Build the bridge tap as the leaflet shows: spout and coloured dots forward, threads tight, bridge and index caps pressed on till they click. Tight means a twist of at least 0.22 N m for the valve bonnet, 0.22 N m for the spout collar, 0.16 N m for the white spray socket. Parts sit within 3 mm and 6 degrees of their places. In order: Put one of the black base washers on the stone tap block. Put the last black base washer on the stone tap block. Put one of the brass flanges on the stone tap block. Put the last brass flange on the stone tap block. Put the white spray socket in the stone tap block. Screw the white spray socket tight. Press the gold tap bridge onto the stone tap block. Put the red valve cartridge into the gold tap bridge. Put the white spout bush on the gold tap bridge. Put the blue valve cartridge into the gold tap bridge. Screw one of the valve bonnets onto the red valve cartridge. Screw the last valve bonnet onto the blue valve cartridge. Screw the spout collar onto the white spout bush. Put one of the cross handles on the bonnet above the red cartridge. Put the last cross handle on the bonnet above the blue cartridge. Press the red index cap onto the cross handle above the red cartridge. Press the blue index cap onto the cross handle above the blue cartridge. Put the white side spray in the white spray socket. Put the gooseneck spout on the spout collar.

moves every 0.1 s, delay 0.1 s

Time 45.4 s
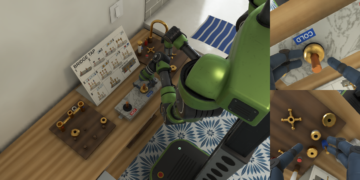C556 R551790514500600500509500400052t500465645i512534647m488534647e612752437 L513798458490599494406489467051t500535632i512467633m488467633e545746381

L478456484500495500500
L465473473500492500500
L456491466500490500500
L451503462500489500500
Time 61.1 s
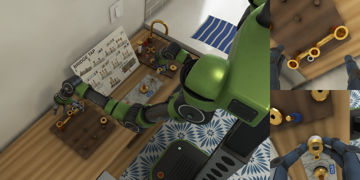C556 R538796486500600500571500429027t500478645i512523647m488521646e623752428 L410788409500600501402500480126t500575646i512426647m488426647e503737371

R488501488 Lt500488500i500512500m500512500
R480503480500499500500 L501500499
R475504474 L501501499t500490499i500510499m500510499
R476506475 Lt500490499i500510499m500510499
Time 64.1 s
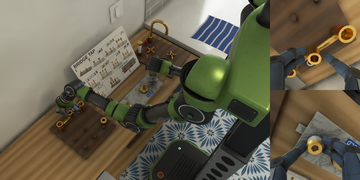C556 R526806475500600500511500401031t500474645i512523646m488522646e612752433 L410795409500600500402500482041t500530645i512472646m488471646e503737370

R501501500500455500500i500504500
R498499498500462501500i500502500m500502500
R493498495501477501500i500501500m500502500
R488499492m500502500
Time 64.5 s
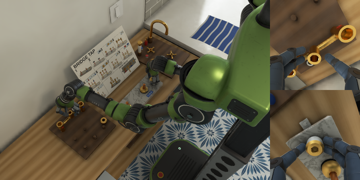C556 R526807474500600499551499414037t500472645i512526646m488525646e617752432 L410795409500600500402500482041t500530645i512472646m488471646e503737370

R485499490i500501500
R491500489
R505499489
R518499494
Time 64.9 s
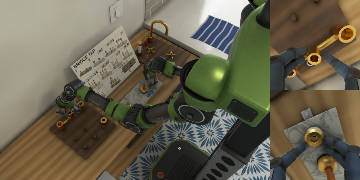C556 R522807471500600500555500416038t500472645i512527646m488527646e615752432 L410795409500600500402500482041t500530645i512472646m488471646e503737370

R524499502
R526499509
R528501511
R525501514t500507499
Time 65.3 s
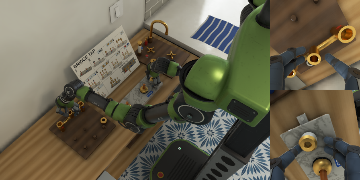C556 R528806472499600500555500417046t500464646i512527646m488527646e622752430 L410795409500600500402500482041t500530645i512472646m488471646e503737370

R515501518t500511498
R500500520t500511498 L502498499
R486499518t500505499
R478500510t500499500
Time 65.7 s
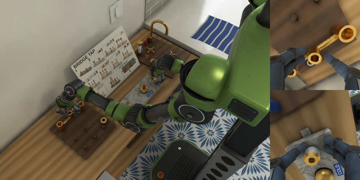C556 R532807478500600500555500416036t500474645i512527646m488527646e620752430 L410795409500600500402500482041t500530645i512472646m488471646e503737370

R477500498t500497501
R475499491m500495500
R474500489m500489499
R478499487m500489499
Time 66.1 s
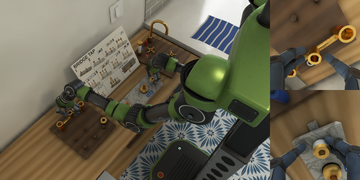C556 R524807477501600500555499416045t500472645i512537647m488532647e614752433 L410795409500600500402500482041t500530645i512472646m488471646e503737371

R488500482i500489499m500491499
R501500479i500486499m500499500
R515499481i500488498m500502500
R523499489i500496499
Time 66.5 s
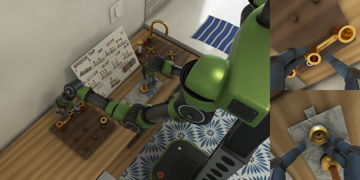C556 R521807472500600500555500416037t500472645i512527647m488525646e615752432 L409795410500600500402500482041t500530645i512472646m488471646e503737370

R526499501i500501500
R526499509i500503501
R528500512
R525501514t500508499
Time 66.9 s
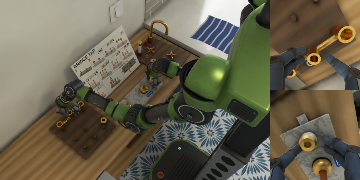C556 R528806472499600500555500417046t500463647i512526646m488527646e622752430 L410795409500600500402500482041t500530645i512472646m488471646e503737370

R515501518t500511498i500501500
R500500519t500511498
R486499518t500505499
R478500510t500499500
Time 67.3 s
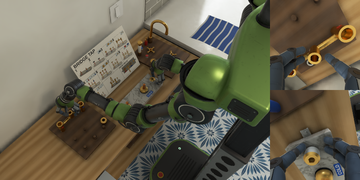C556 R531807479500600500555500416036t500474645i512527647m488527646e621752430 L410795409500600500402500482041t500530645i512472646m488471646e503737370

R476500499t500497501
R475499491
R474499489m500489499
R478499486m500488499
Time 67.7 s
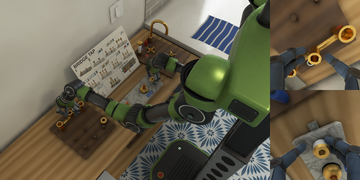C556 R525807478501600500555499416045t500472646i512534647m488534647e614752433 L410795409500600500402500482041t500530645i512472646m488471646e503737371

R487500482i500489499m500491499
R501500479i500486498m500498500
R515499481i500488498m500502500
R524499489i500497500
